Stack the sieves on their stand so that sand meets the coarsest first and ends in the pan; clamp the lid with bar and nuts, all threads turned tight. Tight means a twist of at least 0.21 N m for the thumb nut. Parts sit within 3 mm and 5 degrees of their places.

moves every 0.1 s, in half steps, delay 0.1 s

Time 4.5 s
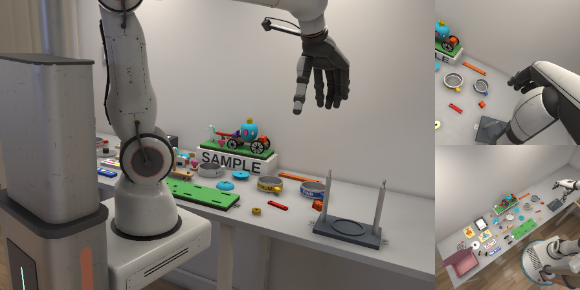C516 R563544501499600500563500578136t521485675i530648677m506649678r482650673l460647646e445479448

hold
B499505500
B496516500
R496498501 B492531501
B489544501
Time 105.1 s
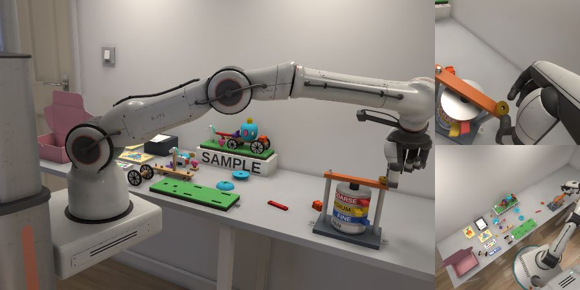C516 R616592483502600504544496590021t521536655i524594657m509561605r486557594l470556585e502525459

R464496528t504504499
R468498519t504506499
R466498480
R472498447t500503499
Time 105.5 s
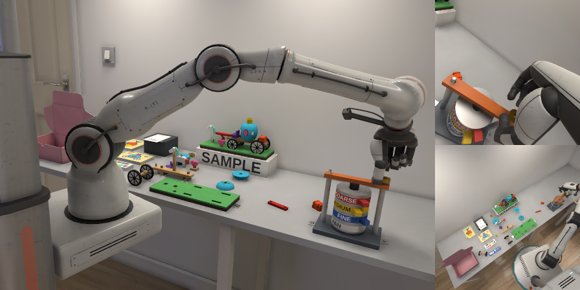C516 R609592485502600504543496590017t526540655i524595657m509562605r486557594l470556585e495515460

R495496458t499499500
R520498482
R534500489
R533498485t499499500
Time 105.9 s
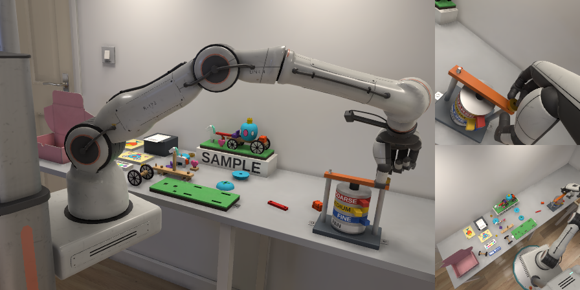C516 R612592480502600504543495590019t525539655i524598657m509562605r486557594l470556585e498520458

R515500502i500496499
R501498518i500495498
R494496518
Ri500499499
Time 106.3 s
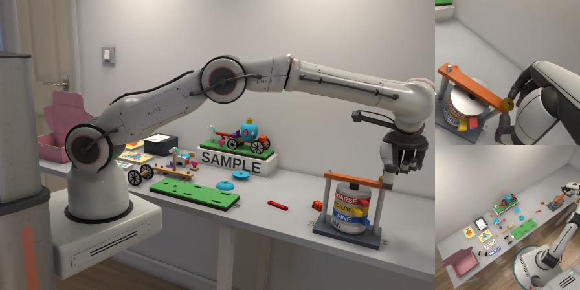C516 R614592481502600504544496590018t524538654i524594656m509561605r486557594l470556585e500523458

Ri500500501
R498498499
R493498498
R483498492
R482496484i500500499
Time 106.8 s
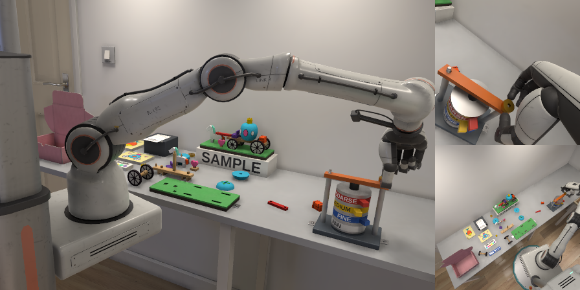C516 R613592481502600504544496590018t524539654i524594657m509561605r486557594l470556585e499521458

R499496482
R520498481
R529498474i501495498
R526498481i500495498
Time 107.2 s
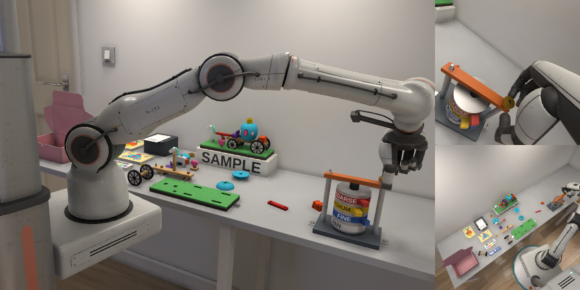C516 R615592478502600504543496590020t524539654i524598657m509562605r486557594l470556585e502527457

R527498516i500495498
R527498551i500499500
R507498546i500500501
R485498520i500501501
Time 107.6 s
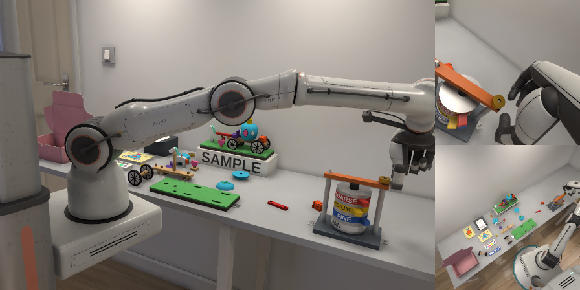C516 R621592483502600504543496590018t524539654i524594656m509561605r486557594l470556585e507537459

R470494504
R464496511
R462496520t504502500
R464496528t505505499
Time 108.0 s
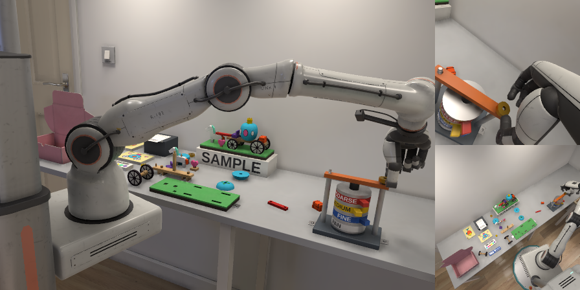C516 R616592484502600504544496590023t521534655i524594657m509561605r486557594l470556585e500523460

R465498517t505507499
R465498478t503508498
R473498449t501504499
R498496459t499500500
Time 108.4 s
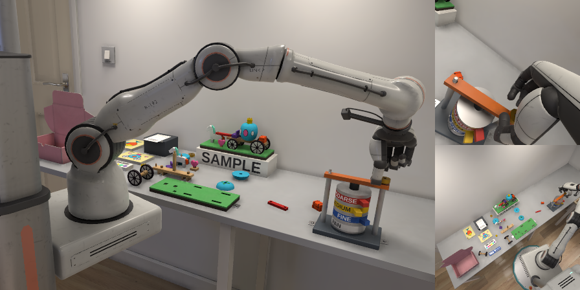C516 R609592483502600504544496590016t526541654i524595657m509561605r486557594l470556585e495514459

R523498484t498498501
R536498489
R536498479
R528500472i499497499
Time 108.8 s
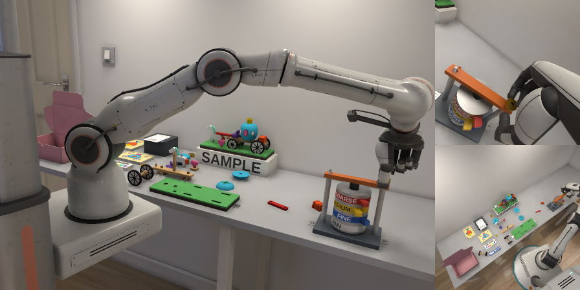C516 R614592479502600504543496590019t524539655i524597657m509562605r486557594l470556585e501524457

R525498483i500496499
R528498520i500496499
R525498551i500499500
R505500544
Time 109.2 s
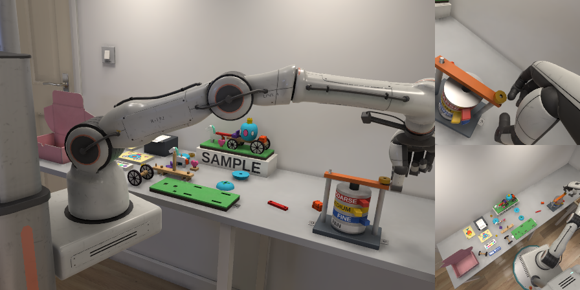C516 R620592480502600504544496590018t524539655i524594656m509561605r486557594l470556585e507537458

R482496517
R468494504
R464496511
R462496522t504502499
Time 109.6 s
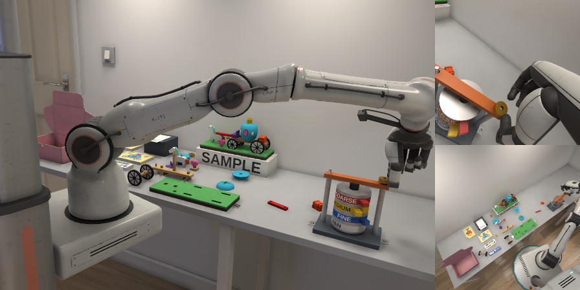C516 R617592483502600504543496590021t521536656i524594657m509561605r486557594l470556585e502525459

R464498530t505505498
R467498515t505507498
R466498472t502508498
R476498446t500503499
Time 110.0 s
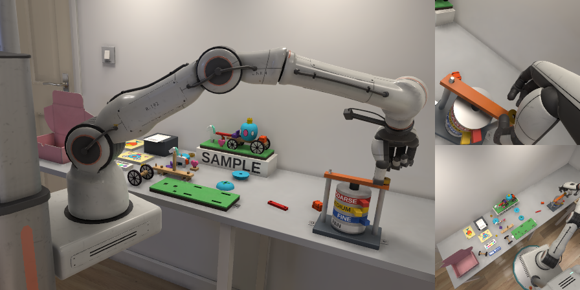C516 R610592486502600504544496590018t526539654i524594657m509561605r486557594l470556585e495515460

R501496463t499500500
R523498486t498498501
R536498487
R535498477
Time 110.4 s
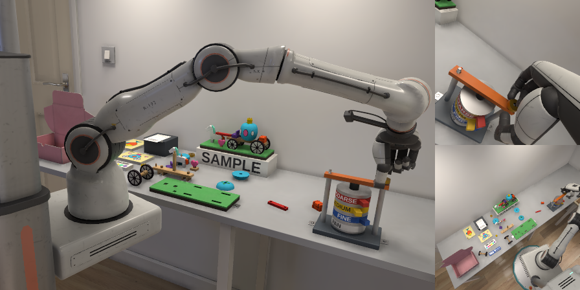C516 R611592480502600504543495590018t525540654i524597657m509562605r486557594l470556585e499521458

R529498470
R524498488i500496498
R525498527
R524498554i500499500
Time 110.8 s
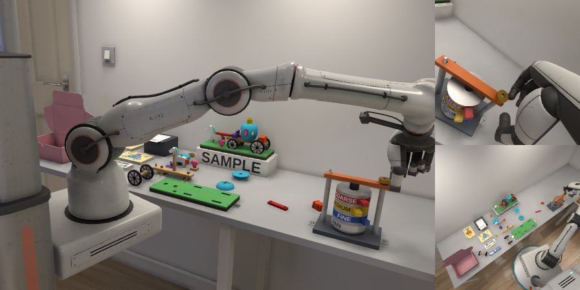C516 R618592477502600504544496590018t524539655i524594656m509561605r486557594l470556585e505534457

R504500540
R481498513
R468494504
R462496514
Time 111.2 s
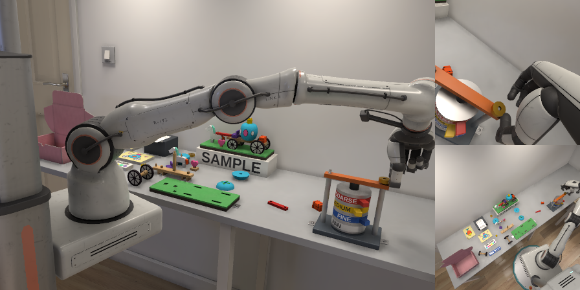C516 R619592483502600503544496590019t521538655i524594657m509561605r486557594l470556585e503529459

R460496522t504502499
R464498530t505505499
R468498510t505507498
R465498468t503507498
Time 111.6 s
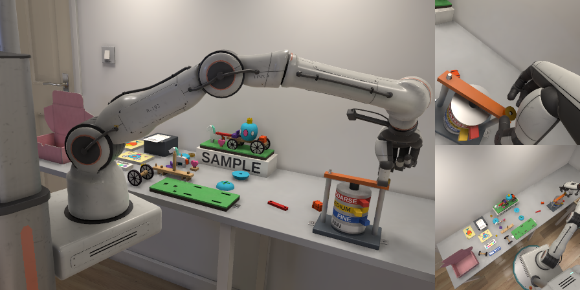C516 R612592487502600504544495590021t524536655i524594657m509561605r486557594l470556585e497517461

R476498446t501503499
R504496466t499500500
R526498487t498498501
R537498484i500499499
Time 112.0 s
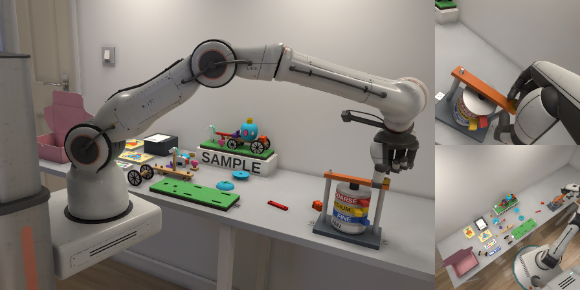C516 R610592481502600505543495590017t526540654i524595657m509561605r486557594l470556585e497518458

R533500475i500498499
R528500470
R524498490i500496499
R528496528i500496499
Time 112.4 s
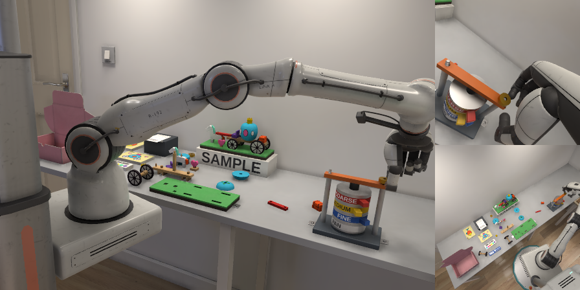C516 R617592476502600504544496590019t524538655i524595657m509562605r486557594l470556585e504531456

R522496554i500499500
R502500539
R481498513
R466496505
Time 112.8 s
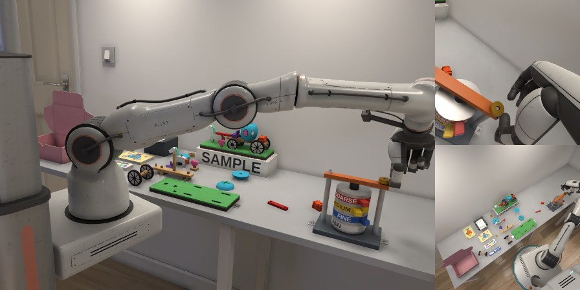C516 R620593483502600503543496590018t523538655i524594657m509561605r486557594l470556585e505532459

R460496514
R461496524t504503499
R466498529
R467498506t504508498
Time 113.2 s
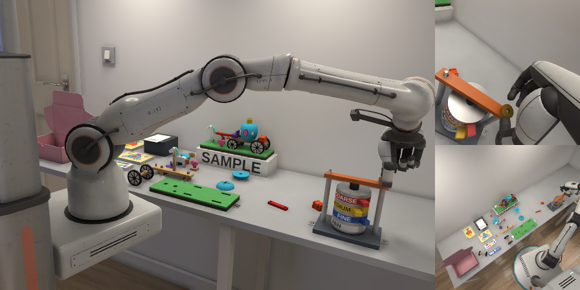C516 R613592486502600504544496590023t523534656i524594657m509561605r486557594l470556585e498519461

R464498464t502508498
R480496447t500503500
R508496467t499499501
R528500489
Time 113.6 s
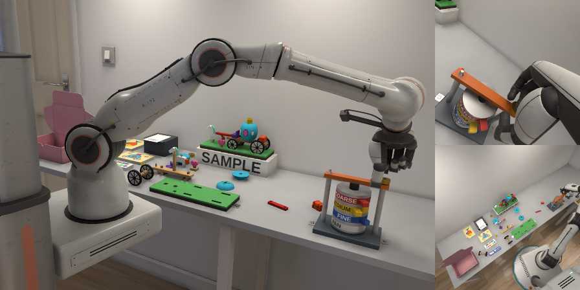C516 R608592480502600504544495590015t525541654i524595657m509561605r486557594l470556585e496516458

R537500484t499498500
R525500492
R507498511
R497496519i500496498
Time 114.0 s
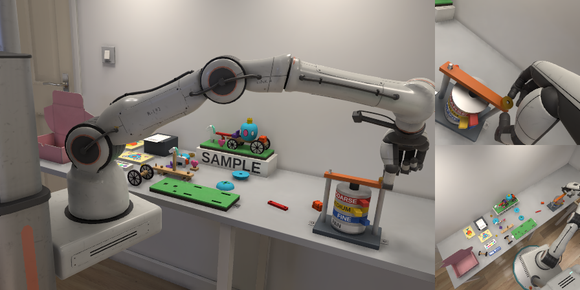C516 R615593479502600504543496590018t524539655i524596657m509562605r486557594l470556585e501524458

hold
Ri500499500
Ri500500501
hold
R496498501t500505500i501494500
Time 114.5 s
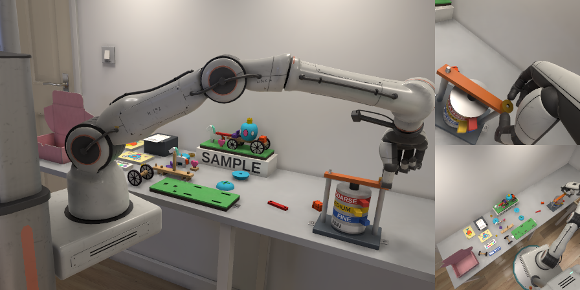C516 R614592481502600504544496590018t524539655i524594657m509561605r486557594l470556585e500523458

R498502500t500511500i501489500
R498502500t500503499i500497498r500500499
Rt501508497i501493496m500500497r500500496l500500497
Rt502515492i503486491m500500495l501500496
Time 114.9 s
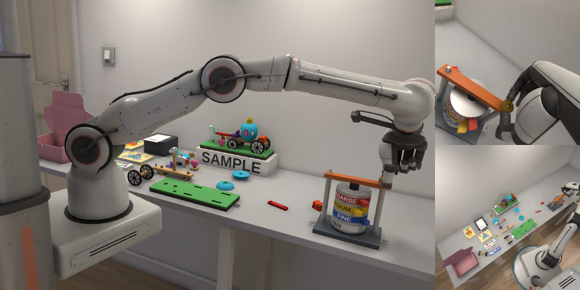C516 R614593481502600504544496590011t524543654i525589656m509561605r486557593l470556584e500523459

Rt502520491i503482490r500500496
Ri503483492m500500495r500500496l501501496
R497496503500506500500t502520492i503481492m500500496r500500496
R499494502500516500500m500500496r500501496l501501497
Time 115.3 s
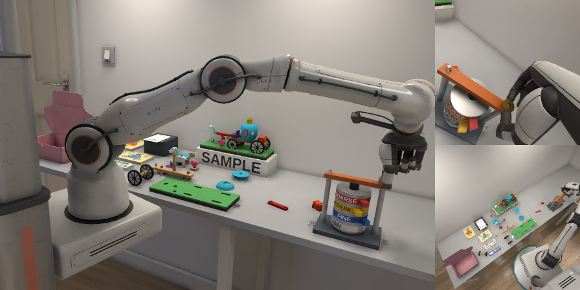C516 R614593481502600504545496589008t524545653i525587655m509562598r486557588l470557579e500522459

R499496502500526500500m500500496r500501496l500501497
R499496502500534500500m500500496r500501496l500501497
R499496502500538500500t504521491m500500496r500501496l500501497
R499496502500540498500m500501496r500501496l500501497
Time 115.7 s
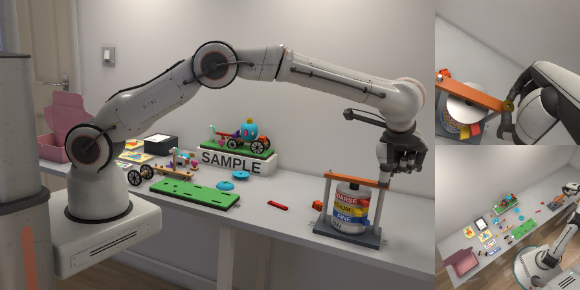C516 R614593481502600504564496577009t522544654i525587656m509562593r486558583l470558575e494513460

R499496502500538498500
R499496502498540499500m500502498r499502498l500501498
R499496502498540499500
R499496502500540498500
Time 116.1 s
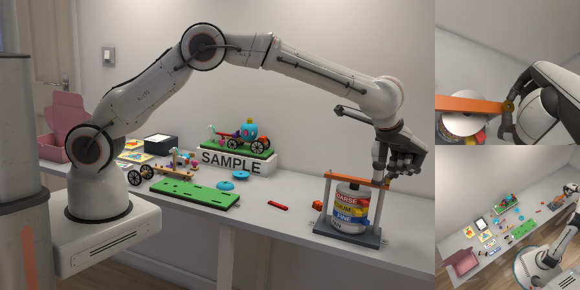C516 R614593481503600502583497556010t521544654i525587656m509564590r486560580l469559572e487505463

R498496500500540498500t507521491m500501499r500502499
R498496500500540498500
R500496502498534499500
R500494502498522499500
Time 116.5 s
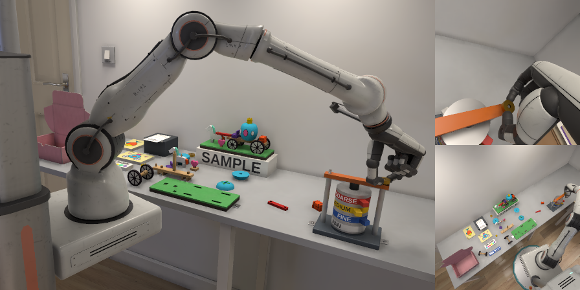C516 R614593481503600502595496532010t520544654i525587656m509564589r486561579l469559572e482500466

R500494502500516500500
R499496502500514500500
R499496502500514498500t506522490i503483491
R499494502498514499500
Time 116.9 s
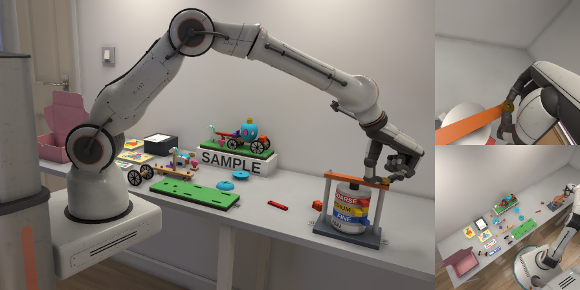C516 R614593481504600502597496522010t522544654i525587656m509564589r486561579l469559572e481499467

R499494502498522500500
R499496502500532500500
R499494502500538498500
R499494504498538499500
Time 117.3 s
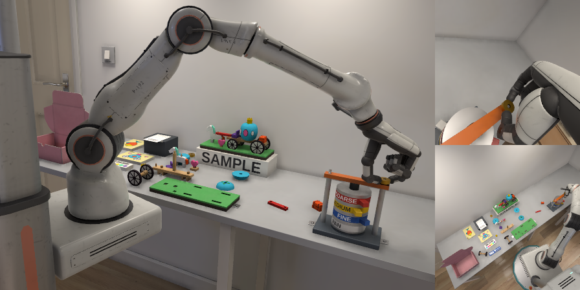C516 R614593481504600501600496502010t522544654i525587656m509564589r486561579l469559572e479498470

R499496504498538500500
R499494502500540500500
R499494502498534499500
R500494502498524499500t509522490
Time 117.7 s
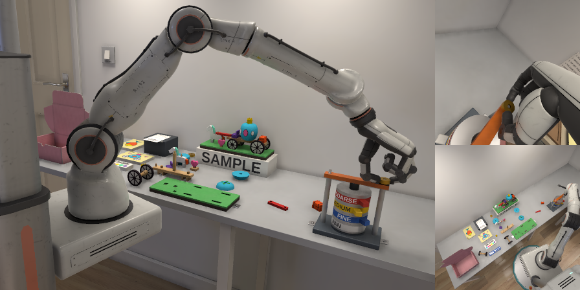C516 R613593481504600500597496476010t520544654i525587656m509564589r486561579l469559572e479498473

R500494502498516500500
R500494502498514500500
R500494502500516498500
R499494502500516498500
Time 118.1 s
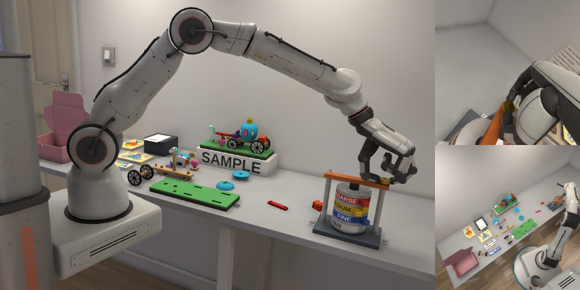C516 R613593481504600499594496466010t519544654i525587656m509564589r486561579l469559572e480498475

R499494502500516500500
R498498500500498500500t511522490
hold
hold
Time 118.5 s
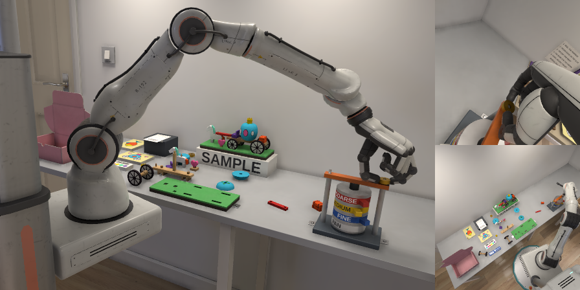C516 R613593481504600499594496466010t521544654i525587656m509564589r486561579l469559572e479498475

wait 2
R498496500500502500500t508516494i502488495
R498494500500500500500t502505499i500496499
Rt500499500i500501500
R498492500t500499500
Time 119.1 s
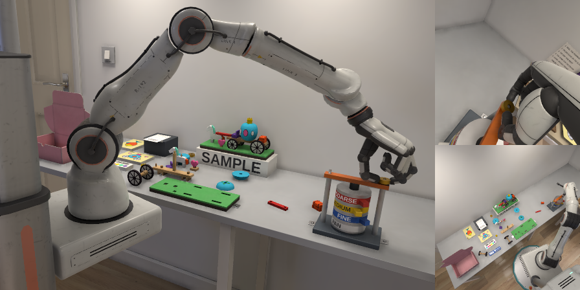C516 R613593481504600499594496467012t520543654i525588657m509564589r486561579l469559572e479498475

R496482501t501498499i500501499
R493470504500500500500t501498499i500502499
R484456517500494498500t501494500i499507500m500499503r500499502l500499502
R469452533498488499500t501492501i498510500m500498509r500496505l501498505
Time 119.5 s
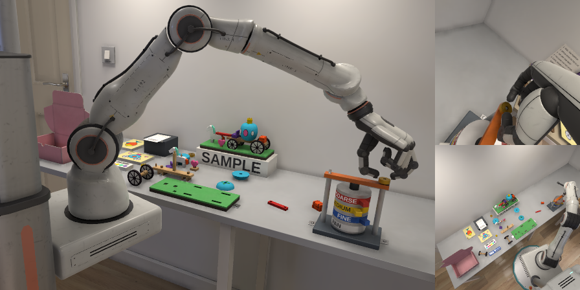C516 R612588483504600499595496468017t521540654i525591656m509564590r486561580l469559572e477496475

R450464554498480499500t502494501m500497511r500495507l500498504
R436480572498472499500m500498511r500498508l501498507
R428492582495468497500t502499500i500501500m500500507r500500506
R425496587497468497500m500501505r500500503l501500505
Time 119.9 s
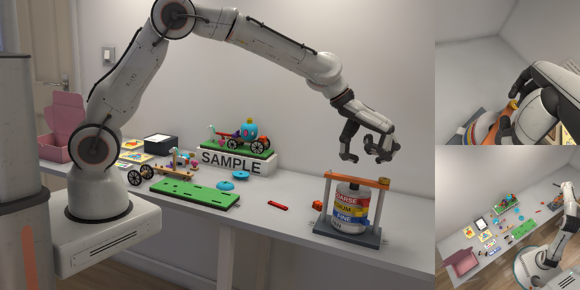C516 R600582497507600497599493487025t523534655i524599656m509561603r486557589l469556580e465489477

R423498588498468499500r500500503l501500502
R425496585498468500500r500500503l500500503
R425496585498468500500r500500503
R427496585498468499500r500500502
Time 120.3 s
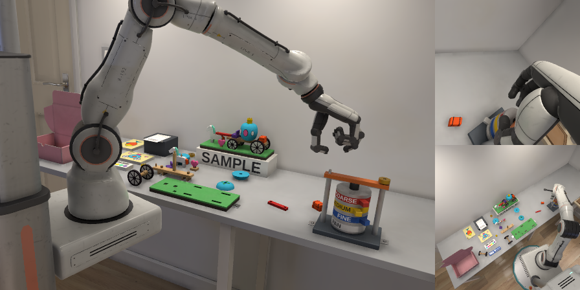C516 R584582515510599496599491511026t523534654i524599656m509562605r486557592l469556584e454484478

R427498587498468499500l501499501
R425498587498468499500r500500501
R425498587498468500500
R425496585498468500500
